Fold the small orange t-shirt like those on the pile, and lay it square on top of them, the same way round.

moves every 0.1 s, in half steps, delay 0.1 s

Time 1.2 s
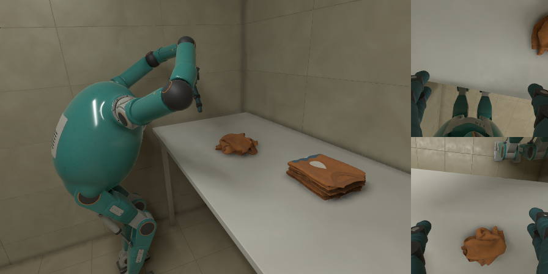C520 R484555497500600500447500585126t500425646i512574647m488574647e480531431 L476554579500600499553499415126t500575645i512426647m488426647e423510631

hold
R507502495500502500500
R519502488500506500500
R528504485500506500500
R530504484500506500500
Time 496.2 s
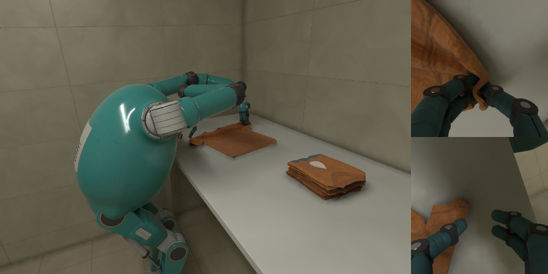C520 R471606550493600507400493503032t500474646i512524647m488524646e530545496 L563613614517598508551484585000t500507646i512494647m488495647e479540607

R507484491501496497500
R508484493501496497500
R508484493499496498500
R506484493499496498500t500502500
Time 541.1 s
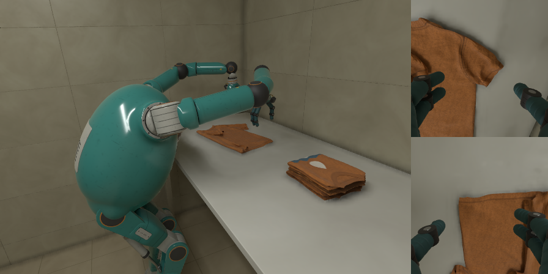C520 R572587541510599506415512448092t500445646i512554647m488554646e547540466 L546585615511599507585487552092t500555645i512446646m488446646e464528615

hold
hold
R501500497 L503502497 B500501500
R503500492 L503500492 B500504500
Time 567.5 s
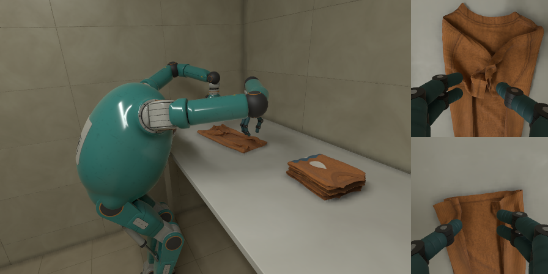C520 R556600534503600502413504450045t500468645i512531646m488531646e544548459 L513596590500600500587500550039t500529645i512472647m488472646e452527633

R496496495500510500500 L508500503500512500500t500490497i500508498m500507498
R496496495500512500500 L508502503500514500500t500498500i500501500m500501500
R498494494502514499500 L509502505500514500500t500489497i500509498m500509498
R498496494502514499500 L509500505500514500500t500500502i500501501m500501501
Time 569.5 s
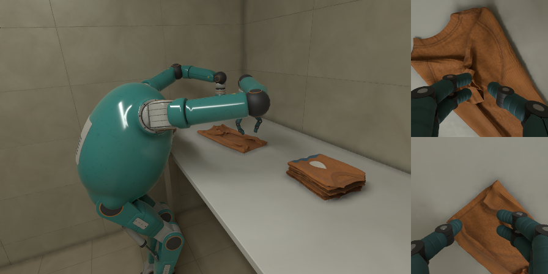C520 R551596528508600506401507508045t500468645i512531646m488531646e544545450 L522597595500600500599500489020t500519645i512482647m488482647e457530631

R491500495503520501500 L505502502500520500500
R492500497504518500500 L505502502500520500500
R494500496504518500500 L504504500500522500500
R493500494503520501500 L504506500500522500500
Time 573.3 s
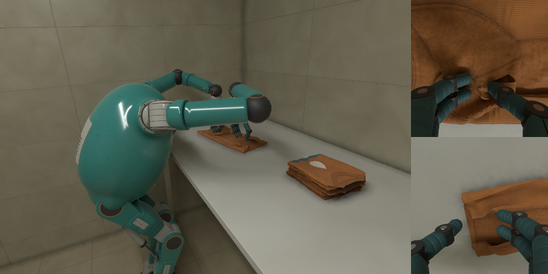C520 R543602526512598513448495585045t500468645i512531646m488531646e543548444 L515614588500600500552500415020t500519645i512482647m488482647e458538633

L500510500e502498499
L502508499
L502508499
L500510500m500499500
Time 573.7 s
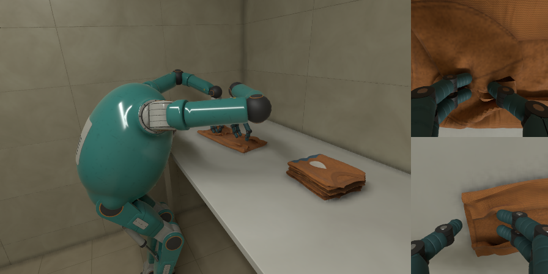C520 R543602526512598513448495585045t500468645i512531646m488531646e543548444 L515615588500600500552500415020t500519645i512482647m488482647e458539633

L498510501
L500500500i500499500
hold
hold
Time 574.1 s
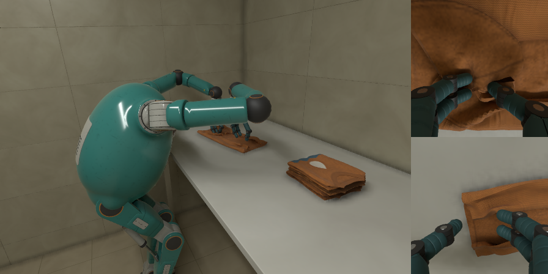C520 R542602526512598513448495585045t500468645i512531646m488531646e543548444 L515616588500600500552500415020t500519645i512482646m488482646e458539633

Li500499500m500499500
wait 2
L500502500
L500504500
L500506500i500499501
L500508500
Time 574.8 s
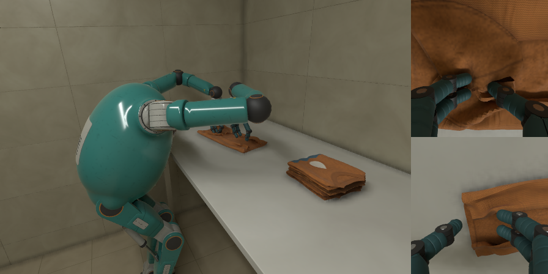C520 R542602526512598513448495585045t500468645i512531646m488531646e543548444 L515616588500600500552500415021t500519645i512482646m488482646e458539633

Lm500499501
L500508500
Li500498501
L498510501t500501500
hold
Lt500501501m500498501
Lt500501501
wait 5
L500494500t500507500i500492501m500493501
L500484500t500517500i500482501m500482501
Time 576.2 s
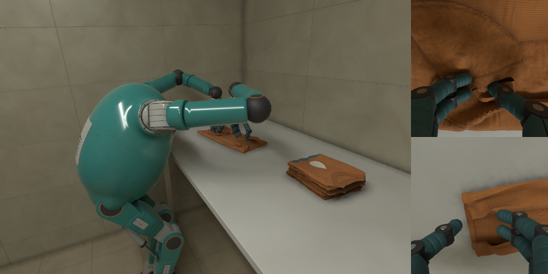C520 R542602525512598513448495585045t500468645i512531646m488531646e543548444 L515616588500600501552500415020t500519646i512482646m488482646e458539633

L500476500t500525499i500471500m500471500
L500468500t500525499i500473499m500473499
L500462500t500522500i500478499m500478499
L500462500t500513500i500488499m500488499
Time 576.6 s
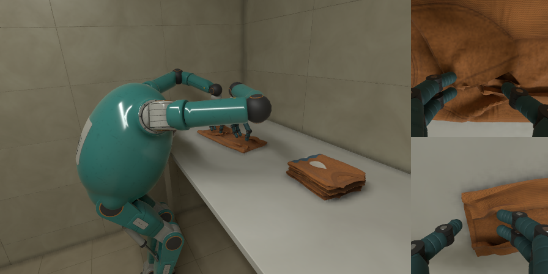C520 R543602526512598513448495585045t500468645i512531646m488531646e543548444 L515611588500600500552500415068t500542645i512457647m488457647e457537633

L504462500i500495500m500495500
L508460499
L516460498
L527460498
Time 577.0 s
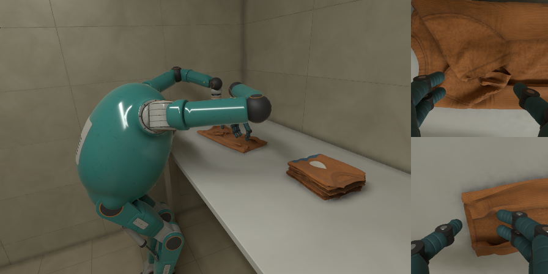C520 R543602526512598513448495585045t500468645i512531646m488531646e543548444 L516603588500600500552500415092t500555645i512446647m488446647e457534633

L535460497501500502500
L539462495
L543464494e527480475
L543468494502500499500e531482471
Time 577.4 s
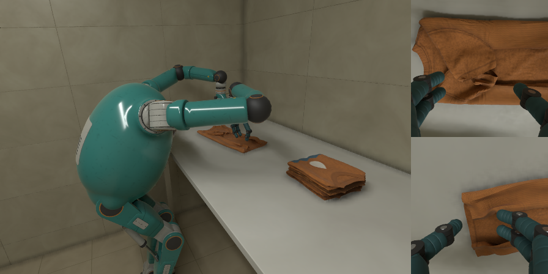C520 R543602526512598513448495585045t500468645i512531646m488531646e543548444 L523594587499600500552501415092t500555645i512446647m488446647e461531629

L543472494
L539476491
L539480489501500502500
L539482489503500501500
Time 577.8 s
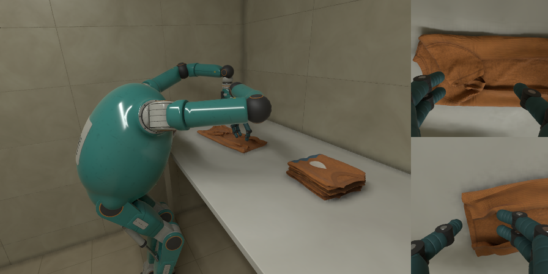C520 R543602526512598513448495585045t500468645i512531646m488531646e543548444 L532588585499600501552501415092t500555645i512446647m488446647e468528623

L538484487
L536484488
L534488487
L532492488
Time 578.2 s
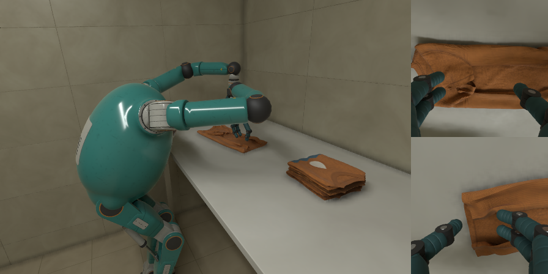C520 R543602526512598513448495585045t500468645i512531646m488531646e543548444 L540584583498600502552502415092t500555645i512446647m488446647e474528616

L529494486502500499500
L523494489
L513496495
L504500499
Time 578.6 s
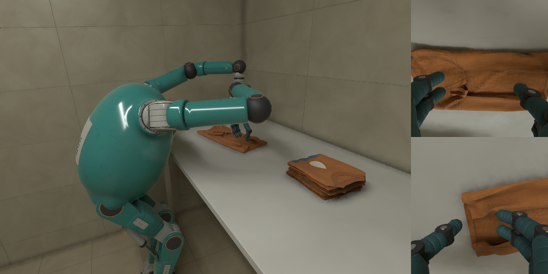C520 R543602526512598513448495585045t500468645i512531646m488531646e543548444 L546582580498600502552503415092t500555645i512446647m488446647e479528610

hold
hold
R501502497 L509502490502500499500t500495500i500504500m500504500
L518502480t500487500i500512500m500512500
R503504497502498499500 L523504470504500499500
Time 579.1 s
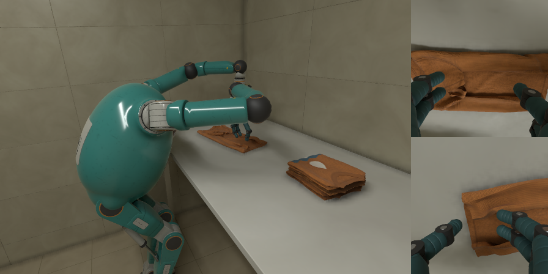C520 R543602525512598513448495585045t500468645i512531646m488531646e543548443 L547582579499600503552503415091t500554645i512446647m488447647e480528609

R504504494 L524506467503500497500i500512500m500512500
R504504494502500499500 L527510464503500497500t500496500i500512500m500512500
R502504495503500497500 L528512463505498496500t500497500i500512500m500512500
R502506495 L530516460505498496500t500495500i500505500m500505500
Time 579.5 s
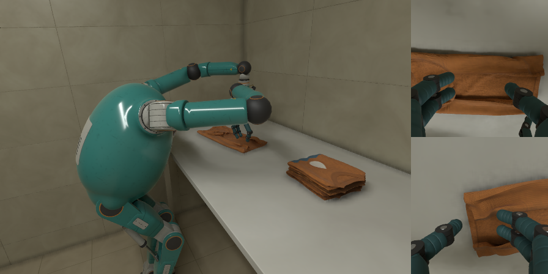C520 R543603525513598514447494585045t500468645i512531646m488531646e543549442 L552584572500600505552504415065t500542646i512461647m488461647e485529602

R504506494502498499500 L529518459504500494500t500490500i500505500m500505500
R504508494502498499500 L529520459504500494500t500493499i500505499m500505499
R502508495 L530522460507500495500t500498500i500503500m500503500
R502508495502500499500 L529524459507500495500t500497500i500503500m500503500
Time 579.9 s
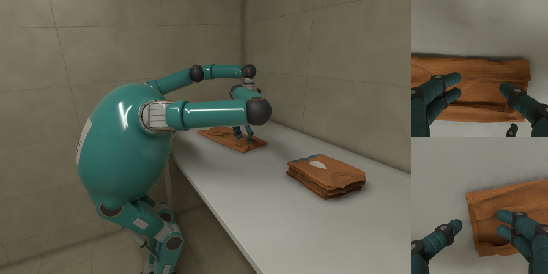C520 R544605523514598516446494584045t500468645i512531646m488531646e542549439 L559588563503600509553506416049t500534645i512469647m488469647e490531592

R503506497504498499500 L527524459504500494500t500488498i500508499m500508499
R503506497 L526526462503498497500t500498500i500501500m500501500
R503508497 L525528465503498497500i500498500m500497500
R503510497502500499500 L525532465505500496500
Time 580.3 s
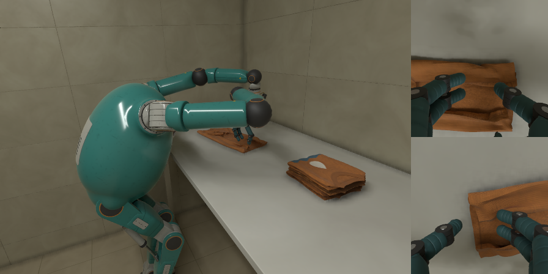C520 R545606523515597518445493583045t500468645i512531646m488531646e542550437 L565593555506599512554507416036t500527644i512474646m488474646e494535581

R503508497 L524534467m500497500
R503508497502500499500 L520536469503500497500
R503508497 L517536472503498497500
R501506497502498499500 L517534476
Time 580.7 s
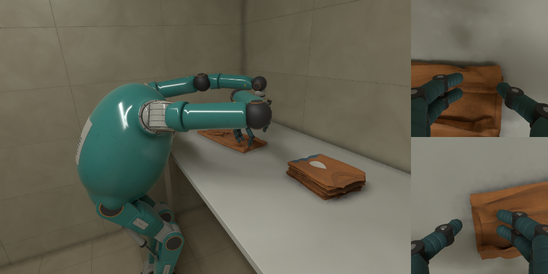C520 R545608522515597519445492583045t500468645i512531646m488531646e542551436 L570601547508599515554508417045t500532645i512470646m488470646e497541569

R501506497 L515532479503500497500
R501506497 L512530480
R500506500 L509526484502500499500
R500502500501500497500 L505514491
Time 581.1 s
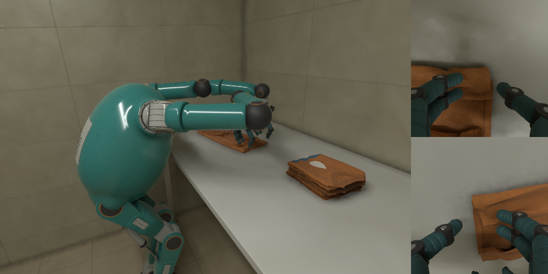C520 R545609521515597520444491583045t500468645i512531646m488531646e541552435 L573608542509598517555509417045t500532645i512470646m488470646e497547559

L503504497
R500500500500500500500
hold
hold
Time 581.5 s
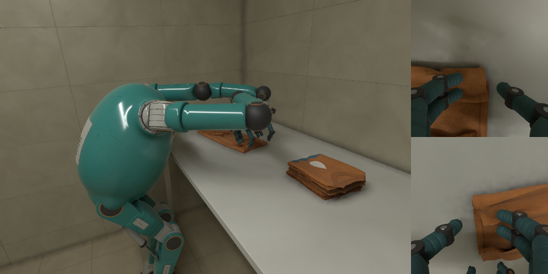C520 R545610521516597521444492583045t500468645i512531646m488531646e541552435 L573610541509598517555509417045t500532645i512470646m488470646e497550555

R500504500 L500504500
R499510503 L498508501
R499516503 L498512501
R501516502499500503500 L498516501
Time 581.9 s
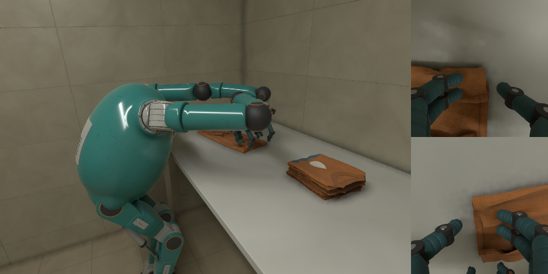C520 R545611521516597521444491583045t500468645i512531646m488531646e541553435 L573611541509598517555509417045t500532645i512470646m488470646e497550555

R500518500 L497516499499500498500
R498518501 L498514501
R498516501 L498512501
R500512500 L497512499
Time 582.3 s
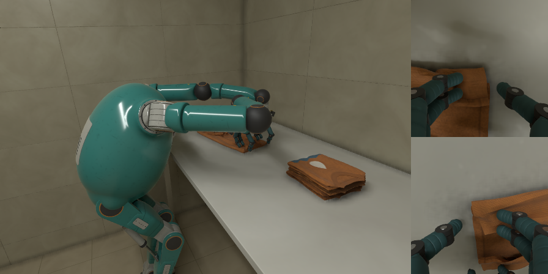C520 R545615522514597520444491583045t500468645i512531646m488531646e541555436 L573614541510598517555509417045t500532645i512470646m488470646e498550559

R500506500
L500502500
hold
hold
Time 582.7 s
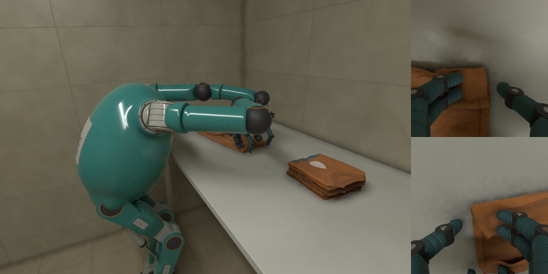C520 R545616522515597520444491583045t500468645i512531646m488531646e542555436 L573615541510598517555509417045t500532645i512470646m488470646e498551559

hold
R500502500 L500502500
R501504502 L500504500
R501506502 L501506502
R501506502 L501508502
R500506500
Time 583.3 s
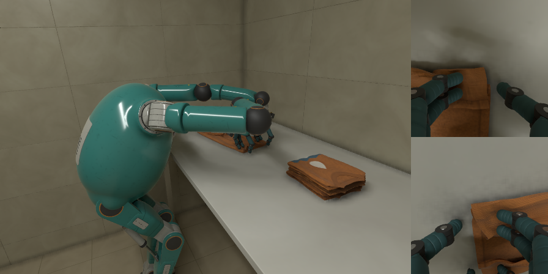C520 R545617522515597520444491583045t500468645i512531646m488531646e542556436 L573616541510598517555509417045t500532645i512470646m488470646e498552559

R500506500 L500506500
L503506501
L503508501
R500506500499500503500 L501508502
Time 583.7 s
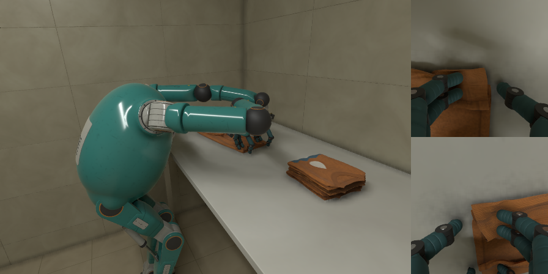C520 R545617522515597520444491583045t500468645i512530646m488531646e542556436 L573617542510598517555509417045t500532645i512470646m488470646e498552558

Ri500500501
Rt500500501 Lm500500501
Lt500500501
hold
R500506500500500500500 Lm500499501
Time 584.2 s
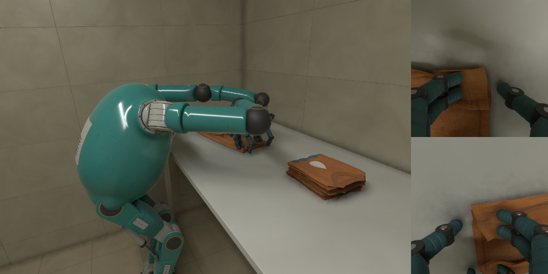C520 R545617522514597520444491583045t500468646i512530647m488531646e542556436 L573617542510598517555508417045t500532645i512470646m488470646e498552559

hold
hold
R501506502t500506500i500494500m500496500 L501506502t500494500i500505500m500505500
hold
R499506503m500496501 L500506504m500505500
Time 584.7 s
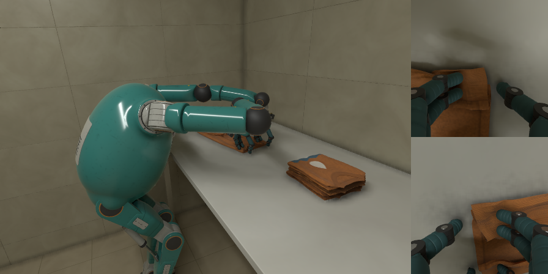C520 R545617522514597520444491583044t500469646i512530647m488530646e542556436 L573617542510598517555508417043t500531646i512471646m488470647e498552559

R499504503t500506500i500494500m500496501 Lt500494500i500505500m500505500
R499504503t500506500i500494500m500495500 L499506503t500494500i500504500m500505500
R499504503497500499500t500506500i500494500m500494500 L499506503t500494500i500504500m500505500
Rt500506500i500494500m500494500 L499506503t500494500i500504500
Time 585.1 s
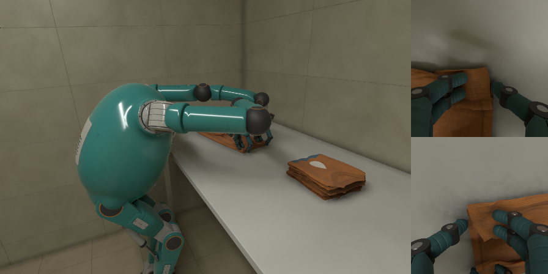C520 R545617523514597520444491583031t500477646i512524647m488525647e542556437 L572617542510598517556509417031t500523646i512477646m488474646e498552560

R500506500t500506500i500494500m500494500 L499506503497498499500t500494499i500504500m500504500
R500506500t500506500i500494500m500494500 L499506503t500494499i500504500m500504500
R498506501t500506500i500494500m500494500 Lt500495500i500504500m500504500
R500506500497500499500t500506500i500494500m500494500 L501508502t500496500i500504500
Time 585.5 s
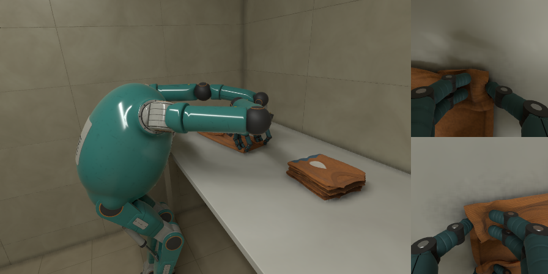C520 R544617524514597520444492583018t500484646i512520647m488518647e542556438 L572617543510598517556508418020t500516645i512481646m488478646e498551562

R500506500t500506500i500494500m500494500 L501508502t500496500i500504500m500504500
R500506500t500506500m500494500 L499506503497500499500t500495500i500504500m500504501
R500506500497500499500t500506500i500495500m500494500 Li500504500m500498501
R500506500t500506499i500495500m500493499 L501508502t500496500i500504500
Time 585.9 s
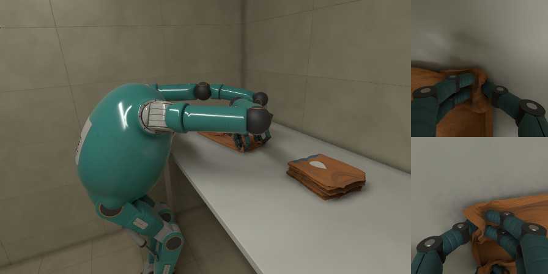C520 R544617524515597519444492583006t500490646i512515647m488512647e542556439 L572617544510598516556508418011t500511645i512486646m488480646e498551564

R500506500t500507499i500495500m500493499 L499508503t500495500i500505500
R500506500i500499500m500493499 Lt500495500i500505500
Rt500502499m500493499 Lt500495500i500505500
Rt500508496i500495498m500493497 Lt500495500i500505500
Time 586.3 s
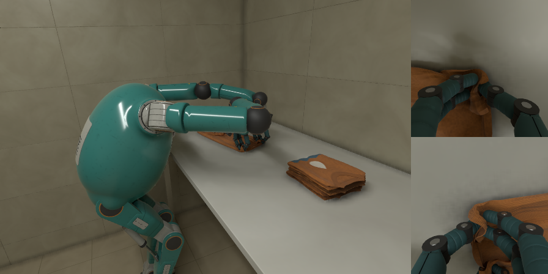C520 R544617525515597519444493583000t500494647i512513647m488508648e543557440 L571617544511598516556507418004t500506646i512491647m488480645e498550566

Rt500517491i500487495m500486493 Li500506500
Rt500526485i500481492m500480489 L501506502i500507499
Rt500527483i500480491m500478488 Lt500498499i500508499
Lt500492496i500507496m500502500
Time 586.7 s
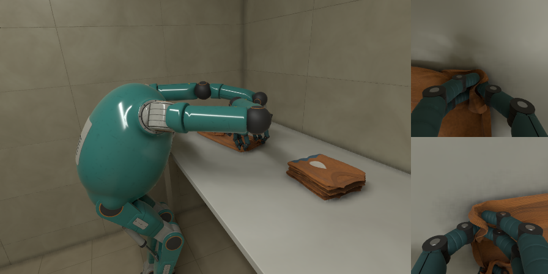C520 R544617525515597518444493583000t500495646i512510645m488508648e543557440 L571617544511598516556507418002t500505647i512492648m488480645e498550566

Ri500482492 Lt500482491i500515493m500510498
Lt500474484i500521488m500516495
Lt500474483i500523488m500516494
Lm500513495
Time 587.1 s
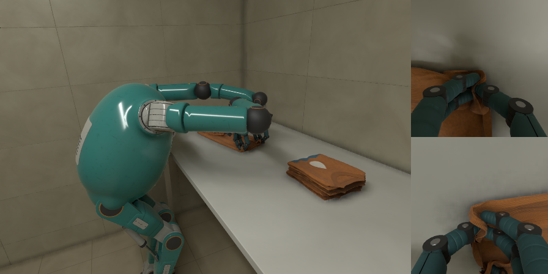C520 R544617525515597518444493583000t500495646i512509645m488508648e543557440 L571617544511598516556507418000t500501645i512492648m488486644e498550566

Lt500477485
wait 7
R500500500 L500500500
R501496502497500499500 L499496503497500499500
R499492503 L498490505
R496488506 L496486506
R494484507499500498500 L496484506497502499500
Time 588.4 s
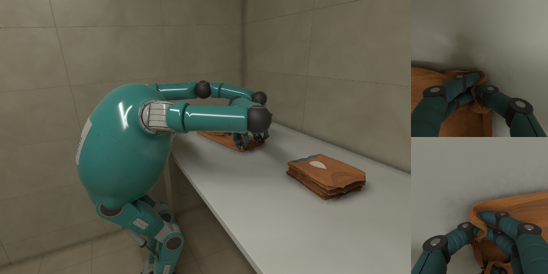C520 R544616525515597517444494583000t500495646i512509645m488508648e543556441 L571616545511598515556506417000t500500645i512493648m488487644e498549568

R494482507 L494484507
R495480509497500499500 L495482509
R493480509 L493480509497500499500
R494478511 L492478512
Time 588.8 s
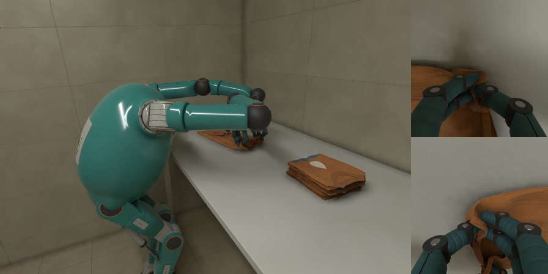C520 R542612527516597516444495583000t500495646i512509645m488508648e543554443 L570613546512598513555505417000t500500644i512492648m488487644e497546573

R492476512497502499500 L492476512497500499500
R491476514 L492476512496500501500
R489476515 L489476517496500501500
R489474517497500499500 L488476518497500499500
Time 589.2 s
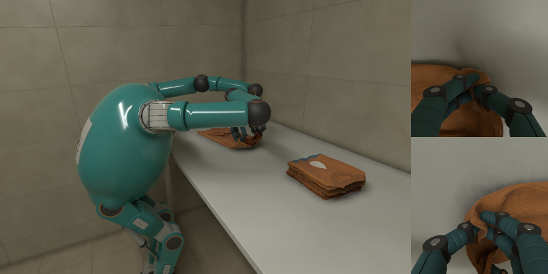C520 R540607529517597515445497583000t500495646i512509645m488508648e544552447 L568607549512599511555502417000t500499644i512492648m488487644e496543579

R486474518 L488474518497500499500
R485474521497500499500 L486474520496502500500
R485474521497500497500 L485474521496502500500
R483474524 L483474524496500500500
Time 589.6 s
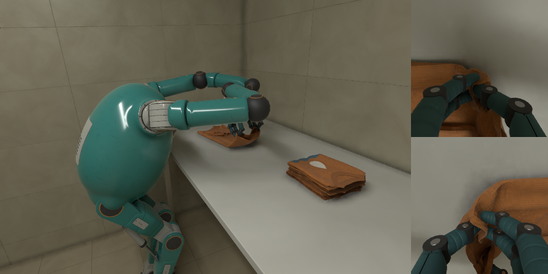C520 R538602533518597513445499583000t500495646i512509645m488508648e544549453 L566602553513599509555500416000t500499644i512492648m488487644e494539586

R482474526497502499500 L482476524496500500500i500524487
R480474527497502499500 L480476527496500500500
R479476530 L479478530496500500500
R479478530497500499500 L480478531496502500500
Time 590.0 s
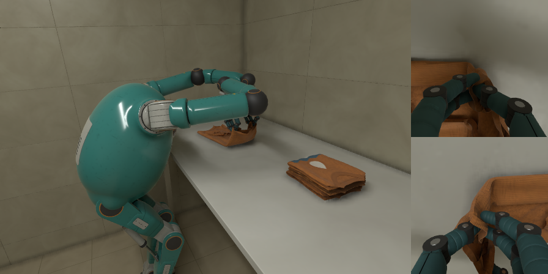C520 R534596539520597511446502584000t500495646i512509645m488508648e544546461 L562596558514599505554497416000t500498644i512492648m488487644e490535595

R477480530497500497500 L478480532496502500500
R476482533497502497500 L476482533496500500500
R477484535e490480545 L476484533496500500500
R475486535497500499500 L477486535496500500500
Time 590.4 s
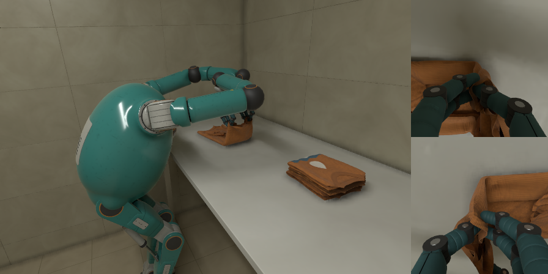C520 R529591545521597509446504584000t500495646i512509645m488508648e543543471 L557591565515599502554494416000t500498644i512492648m488487644e485532604

R476488533497500499500 L476488533496500500500
R485494521 L485494521
hold
hold
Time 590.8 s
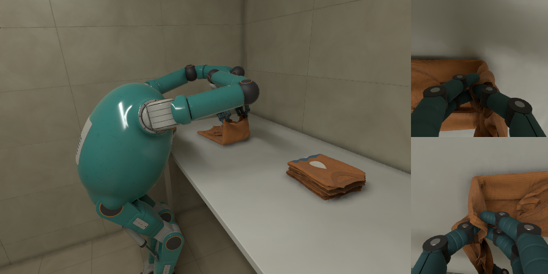C520 R525589552522597507447506584000t500495646i512509645m488508648e540540479 L553589571516599499554491416000t500498644i512492648m488487644e480531611

hold
hold
hold
hold
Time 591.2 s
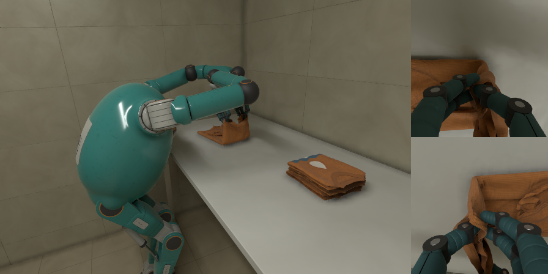C520 R525589552522597507447506584000t500495646i512509645m488508648e541540479 L553589571515599499554491416000t500498644i512492648m488487644e480531611

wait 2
R499498503 L499498503
R489492515499500498500 L489494517497502499500
R477488530497500499500 L479490530
R472490539497502499500 L476492537496500500500
